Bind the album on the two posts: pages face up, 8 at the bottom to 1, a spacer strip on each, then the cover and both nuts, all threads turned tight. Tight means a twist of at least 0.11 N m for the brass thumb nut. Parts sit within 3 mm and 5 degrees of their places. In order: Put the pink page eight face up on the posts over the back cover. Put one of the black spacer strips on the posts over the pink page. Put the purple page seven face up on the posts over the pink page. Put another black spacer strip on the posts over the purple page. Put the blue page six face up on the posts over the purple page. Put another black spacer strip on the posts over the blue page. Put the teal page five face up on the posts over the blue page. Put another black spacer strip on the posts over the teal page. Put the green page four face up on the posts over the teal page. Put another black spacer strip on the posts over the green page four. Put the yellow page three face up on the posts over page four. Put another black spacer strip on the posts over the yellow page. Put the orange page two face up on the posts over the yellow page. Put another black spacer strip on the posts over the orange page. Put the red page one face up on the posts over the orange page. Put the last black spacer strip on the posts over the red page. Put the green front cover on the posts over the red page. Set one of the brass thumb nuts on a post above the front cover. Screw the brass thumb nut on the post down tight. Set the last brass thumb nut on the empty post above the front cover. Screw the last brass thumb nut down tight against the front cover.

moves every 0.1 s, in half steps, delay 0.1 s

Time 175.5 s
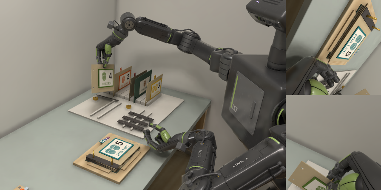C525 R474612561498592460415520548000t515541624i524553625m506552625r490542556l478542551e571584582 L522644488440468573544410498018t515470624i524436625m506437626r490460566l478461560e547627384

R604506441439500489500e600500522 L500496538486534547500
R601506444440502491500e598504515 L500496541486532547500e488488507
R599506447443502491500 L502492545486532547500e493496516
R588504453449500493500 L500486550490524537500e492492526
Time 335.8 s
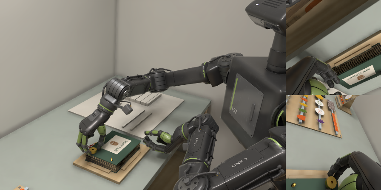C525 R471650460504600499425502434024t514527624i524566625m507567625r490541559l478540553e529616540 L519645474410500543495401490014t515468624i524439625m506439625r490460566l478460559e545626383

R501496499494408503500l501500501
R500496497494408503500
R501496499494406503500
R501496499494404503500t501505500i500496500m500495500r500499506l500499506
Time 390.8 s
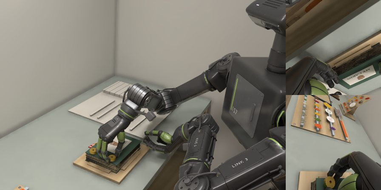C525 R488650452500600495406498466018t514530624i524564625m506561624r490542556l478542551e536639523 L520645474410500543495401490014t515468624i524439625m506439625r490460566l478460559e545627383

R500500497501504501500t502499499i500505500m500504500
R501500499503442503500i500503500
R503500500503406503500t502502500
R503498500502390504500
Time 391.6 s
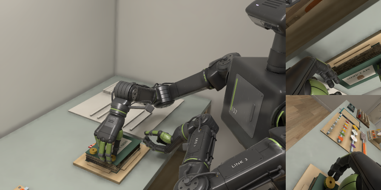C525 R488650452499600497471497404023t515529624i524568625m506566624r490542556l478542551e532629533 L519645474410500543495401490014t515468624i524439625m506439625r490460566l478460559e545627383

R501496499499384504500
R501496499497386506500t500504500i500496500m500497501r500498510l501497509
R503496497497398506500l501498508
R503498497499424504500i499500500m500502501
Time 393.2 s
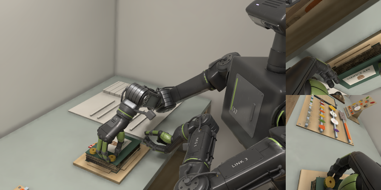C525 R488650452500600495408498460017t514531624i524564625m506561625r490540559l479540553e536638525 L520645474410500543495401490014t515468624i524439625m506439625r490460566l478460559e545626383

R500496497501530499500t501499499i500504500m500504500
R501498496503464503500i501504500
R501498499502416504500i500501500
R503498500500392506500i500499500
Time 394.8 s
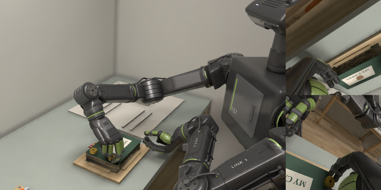C525 R487650451499600495576497435019t515530624i523567625m506563625r490540566l479539559e522618514 L519645473410500543495401489014t515468624i524439625m506439625r490460566l478460559e545626383

Rt500507498i500496499m500497499l501500497
R503498500501522499500t501507498i499495499m500496499r500500497l501500497
R503498500500552497500t501508498r500500497
R501498501500582497500l500500498
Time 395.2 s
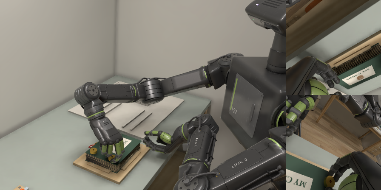C525 R487650451499600496567497426017t514532624i524566625m506562625r491540562l479539556e523620518 L519645473410500543495401489014t515468624i524439625m506439625r490460566l478460559e545626383

R503498500501604496500t502507498i500497499r500500497l500500498
R503498500500612494500i500496499l500500498
R504498498498614493500r499500497l500501498
R503498497500612494500t502509498i499495499r499501498l500501498e538538530
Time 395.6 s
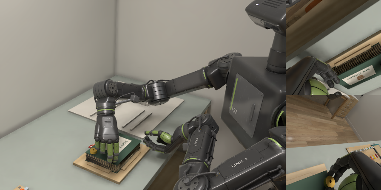C525 R487650452499600496497496400017t515532624i524566625m506562625r491540559l479539553e532628533 L520645474410500543495401490014t515468624i524439625m506439625r490460566l478460559e545626383

R504498496500612494500t502510497m500496498
R503498494500612494500m500497499r500501499l500501499
R501498496500614494500t503511497r500501499
R501498496500612494500t502506499i499498500m500499500
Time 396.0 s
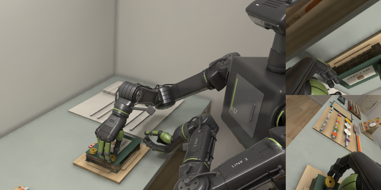C525 R488650452500600496424497435017t514531624i524565625m506561624r490541557l478541552e537636530 L520645474410500543495401490014t515468624i524439625m506439625r490460566l478460559e545626383

R500498494501596496500t500501500i500501500m500501500r500500501l500499500
R500498494503554497500t500499500i500503500m500502500r500499501
R501498496503488500500m500502500
R501500499501434501500i501500500
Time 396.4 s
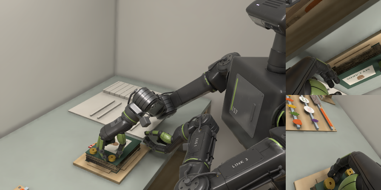C525 R488650451500600495402499482022t512527624i524566625m506562624r490541558l478540552e536638523 L519645473410500543495401489014t515468624i524439625m506439625r490460566l478460559e545626383

R503500500502402504500i500498500m500501500
R503498500500388506500
R500496500499386504500t501502499
R500496500499386504500t501502499e479470505
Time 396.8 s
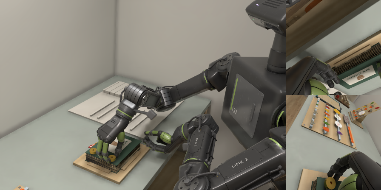C525 R488650451500600496438497421021t514528624i524565625m506563624r490540558l478540552e535632534 L519645474410500543495401490014t515468624i524439625m506439625r490460566l478460559e545626383

R501498499499386504500
R503498497499388504500
R503496497497386506500t500500501
R501496499497388506500t500499501i500501500m500502501r500500508l501499508
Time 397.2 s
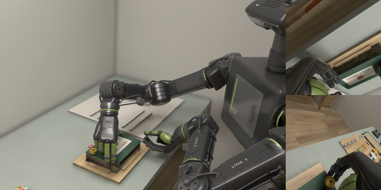C525 R487651451500600496518496402021t515529623i524566625m506563624r490540558l478540552e528625526 L519645474410500543495401490014t515468624i524439625m506439625r490460566l478460559e545627383

R501496499500400506500t501502500i500498500m500499500
R503496500500434503500t501507498i499496499m500497499r500501504l501500504
R503496500500498500500t501510497i499493498m500495498r500500497l501501498
R503498500501558499500r500500497
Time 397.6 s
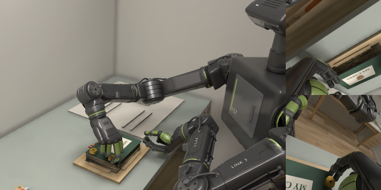C525 R487650451500600495570497428019t515531624i524566625m506563625r490541564l479539558e523620517 L519645473410500543495401489014t515468624i524439625m506439625r490460566l478460559e545627383

R503498503500596497500t501509498m500496499r500500497l500500498
R503498503501610496500r500500497l500500498
R503498500500612494500l500500498
R503498497500614494500i499494499m499495498r500501497l500501498e541536541
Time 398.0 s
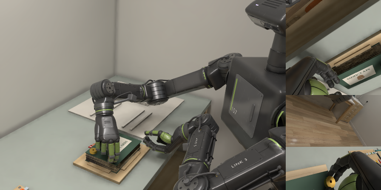C525 R488650452500600497506497400018t514532624i524566625m507563625r490540560l479540555e531628531 L520645474410500543495401490014t515468624i524439625m506439625r490460566l478460559e545627383

R503498497500612494500
R503498497500612494500r500501498l500501498e524536492
R501498496501614496500
R500498497501616496500t502507498i499496499m500498500
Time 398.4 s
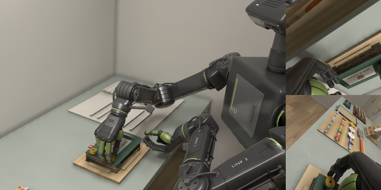C525 R488650452500600496430497429018t514531624i524565625m506562624r490541558l479541552e537635531 L520645474410500543495401490014t515468624i524439625m506439625r490460566l478460559e545627383

R500498497500602497500t501503499i500499500m500499500l500500501
R500498497500576497500t500500499i500502500m500502500r500500501
R500498497501516499500t501500500i500503500m500503500
R500500497503452503500t501501500
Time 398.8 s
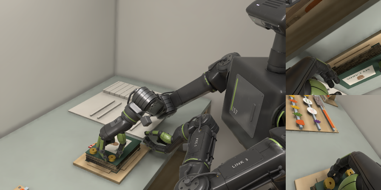C525 R488650451500600494401499484021t513528624i524565625m506562624r490541558l478541553e536639522 L519645474410500543495401489014t515468624i524439625m506439625r490460566l478460559e545627383

R501500499502410504500i500501500
R503498500502390504500
R501496501500386506500t500503499
R500496500497386506500
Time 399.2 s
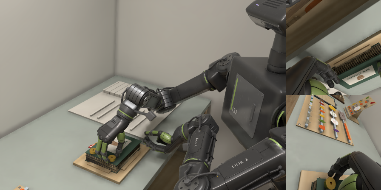C525 R488650451500600497433498426023t514528624i524567625m506564624r490541558l478541553e536633533 L519645474410500543495401490014t515468624i524439625m506439625r490460566l478460559e545626383

R501498499499388504500
R503498497499388504500
R503496497499384504500i500499500
R501496499497384506500t500501501i500497500m501499501r500499507l501498507
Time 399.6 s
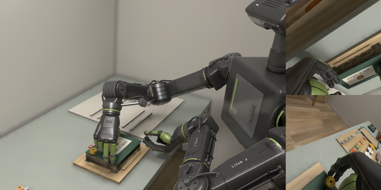C525 R488651451499600497509497401021t515529623i524567625m506564624r490541558l478541553e528625528 L519645474410500543495401490014t515468624i524439625m506439625r490460566l478460559e545627383

R501496499497394506500t500502501i500501500m501502501r500499508
R501496499499412504500t500503501i500501500
R503496500500446503500t500504500
R503498500500480503500t500503500
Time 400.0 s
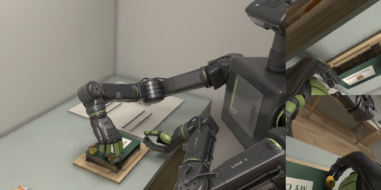C525 R487650451500600495573497431021t515531625i524568625m507566625r490540566l479539560e522618515 L519645473410500543495401489014t515468624i524439625m506439625r490460566l478460559e545627383

R503498500t501504498i500498499m500497499l500500499
R503498497500500500500t501508497i499496499m499495498r500500497l500500498
R503498497t501512496i499494499m499493498l501500497
R501496499500502500500
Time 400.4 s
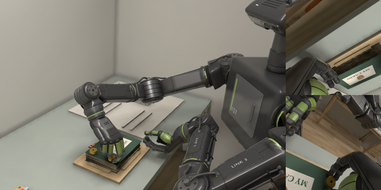C525 R487650451500600495576497435019t515532624i523566625m506565625r491540565l479539559e521618514 L519645474410500543495401490014t515468624i524439625m506439625r490460566l478460559e545627383

R501496499500524500500m500495499r500500497l501500497
R504498498501552499500t501509498i500496499m500496499
R503498500500574497500t500507498i500497499m500498499r499500497l500500497
R503498500501586496500r499500497
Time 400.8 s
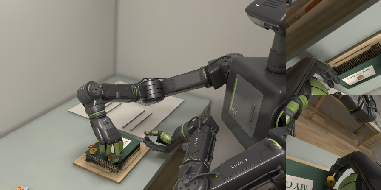C525 R488650451499600496556497417018t515532624i524566625m506564625r491540561l480539555e525622522 L519645474410500543495401490014t515468624i524439625m506439625r490460566l478460559e545627383

R501498499500590494500l500500498
R503498497498590496500r500501497l500501498
R503496497500572497500
R501496496500548497500t501509497m500497499
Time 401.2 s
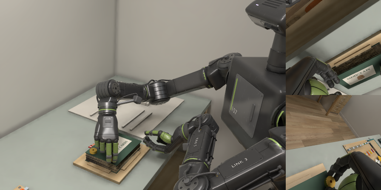C525 R488650452499600496495496400018t514532624i524566625m506564625r490540558l479540553e532628533 L520645474410500543495401490014t515468624i524439625m506439625r490460566l478460559e545627383

R501498496500534497500t502508498r500501499l500501499
R501498496499530499500t502510497
R503498497500530500500t502511497i499497499r500501499l500501499
R503498497501532499500t503513496i499496499r500501499l500501499
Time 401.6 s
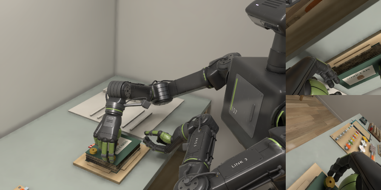C525 R487650452499600495468495405017t514532624i524566625m506562624r490541557l478541551e534630535 L519645474410500543495401490014t515468624i524439625m506439625r490460566l478460559e545627383

R504498496501550496500t503512497m500498499r500502499
R504498496501574496500
R503498494501590496500t504512497
R501498496500592494500t505512497
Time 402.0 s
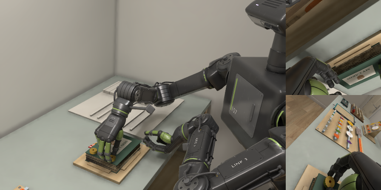C525 R488650452499600496431497428016t513532624i524565625m506562624r490543556l478542551e536633533 L519645474410500543495401490014t515468624i524439625m506439625r490460566l478460559e545627383

R501498496501586496500t505512497
R500498494501576496500
R500498494501548499500t506512497
Ri499498500
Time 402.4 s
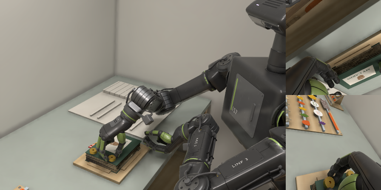C525 R488650451500600495402499479017t512531624i524564625m506561623r490543556l478542551e535637524 L520645474410500543495401490014t515468624i524439625m506439625r490460566l478460559e545627383

R500498497501504499500
hold
hold
R503498497500500500500
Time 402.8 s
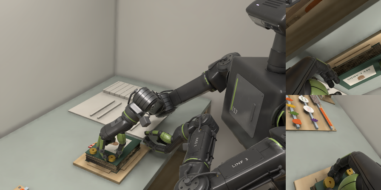C525 R488650452500600495402499483017t513531624i523565625m506561623r490543556l478542551e535637523 L520645474410500543495401490014t515468624i524439625m506439625r490460566l478460559e545626383

Rt506513496
Rt506514496i500497499
Rt506513496
Rt506512497
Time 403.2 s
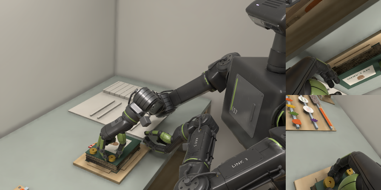C525 R488650452499600494401499483017t514531624i523565625m506561623r490543556l478542551e535637523 L519645474410500543495401490014t515468624i524439625m506439625r490460566l478460559e545626383

R498498496503496500500t503506499i500499500
R497498494503492500500t500499500i499500500m500501500
R497500494503486500500t500498500i500503500m500503500
R500500497503482500500i500503500
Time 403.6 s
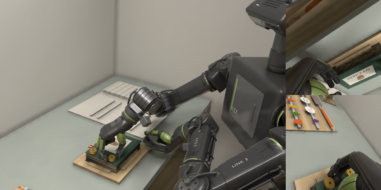C525 R488650451499600495403498477021t512527625i523565625m506562623r490543556l478542551e535637524 L519645474410500543495401490014t515468624i524439625m506439625r490460566l478460559e545626383

R501500499501466501500i500501500m500501500
R501498499500444503500i500499500
R503500500500424503500
R503500500500406503500
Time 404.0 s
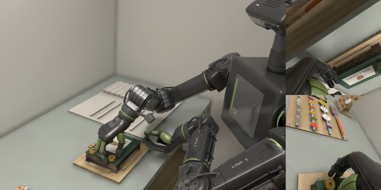C525 R488650451500600496419497442023t514527625i523566625m506563623r490543556l478542551e536634531 L519645474410500543495401490014t515468624i524439625m506439625r490460566l478460559e545627383

R501498501499396504500t500503499
R500496500499394504500
R500496500499394504500t500501499
R503496497497394506500
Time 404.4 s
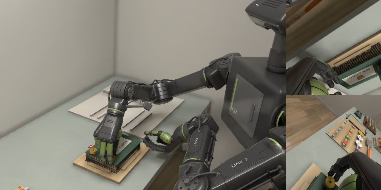C525 R487650451500600496483496401021t514529624i523566625m506563623r490543556l478542551e532627534 L519645474410500543495401490014t515468624i524439625m506439625r490460566l478460559e545627383

R503498497497394506500t500499500i500499500
R503498497500392506500t501499501i500499500m500502502r500499502l500499502
R501496499500402506500t501503501i500501500m500503502r500497510l501497509
R503496500499418504500t501504500
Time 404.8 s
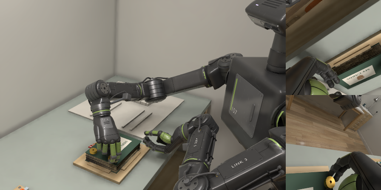C525 R487650451499600496557497418022t515529624i523567625m506565625r490542559l478540554e523620521 L519645474410500543495401490014t515468624i524439625m506439625r490460566l478460559e545627383

R503498500499444504500t500505500
R503498500500474503500t500501500
Rt501506499i500498500m500497499l500501500
Rt501508497i500496499m500496498r500500497l501500497
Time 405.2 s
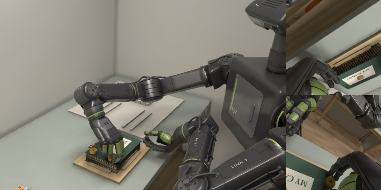C525 R487650451499600495576497435021t515531625i523568625m506566625r490540566l479539559e521617515 L519645474410500543495401490014t515468624i524439625m506439625r490460566l478460559e545627383

hold
Rt501508498i500496499m500495499r500500497l501500497
Rt501509498i499495499r500500497l500500497
R504498498t501510498m500495499
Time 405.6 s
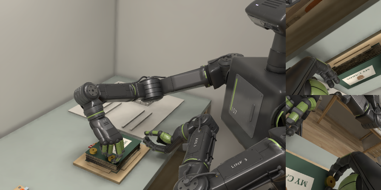C525 R487650451499600495576497435018t515532624i524566625m506564625r490540562l479539556e521617515 L519645474410500543495401490014t515468624i524439625m506439625r490460566l478460559e545627383

Rt501510497r500500497l500500498
Rt501511497r500500497l500501498
hold
Rr499501498l500501498
R503498500500506500500t501512496
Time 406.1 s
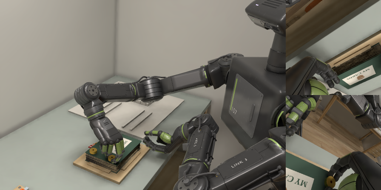C525 R488650451499600495576497435018t515532624i523566625m506564625r491540558l479540553e521617515 L519645474410500543495401490014t515468624i524439625m506439625r490460566l478460559e545627383

R503498500501532499500m500495498l500501499
R503498500500560497500i500495499r500501499l500501499
R503498500500578497500t502513496l500501499
R504498498501586496500t503513496i499494499m500495498r500501499
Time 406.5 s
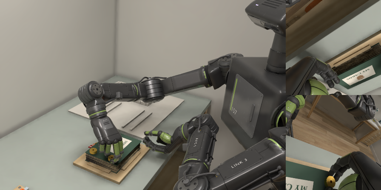C525 R487650451499600496552497415017t514533624i524566625m506564625r490541557l478541551e525622524 L519645474410500543495401490014t515468624i524439625m506439625r490460566l478460559e545627383

R504498498500590494500t503511497i499495499r500501499
R503498497498592496500t503513496i499494498r500502499
R503498497498592496500
R503498497500592494500
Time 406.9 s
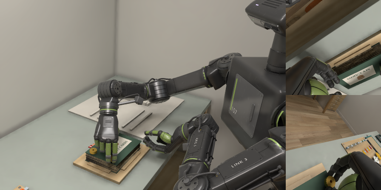C525 R488651452499600496487496401017t514533624i524566625m506563625r490543556l478541551e533627535 L520645474410500543495401490014t515468624i524439625m506439625r490460566l478460559e545627383

R501498496500592494500
R501498496501592496500
R501498496501594496500
R498498496501588496500
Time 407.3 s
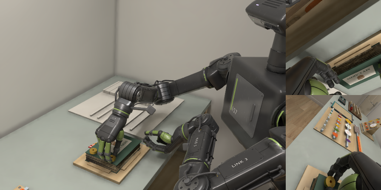C525 R488651452500600496427497432017t514532624i524565625m506563624r490543556l478541551e535632534 L520645474410500543495401490014t515468624i524439625m506439625r490460566l478460559e545627383

R498498496500562497500t504514496
R498498496501538499500
R499498499501526499500
R499498499501524499500
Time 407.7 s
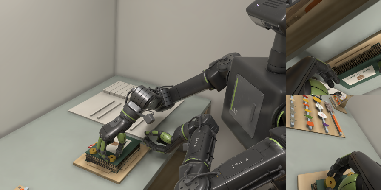C525 R488650452500600495406498467017t513531624i524564624m506562624r490543556l478541551e535634528 L520645474410500543495401490014t515468624i524439625m506439625r490460566l478460559e545626383

R501498499500496500500t505515495i499496499m500498499
hold
Rt506516495
Rt505515496
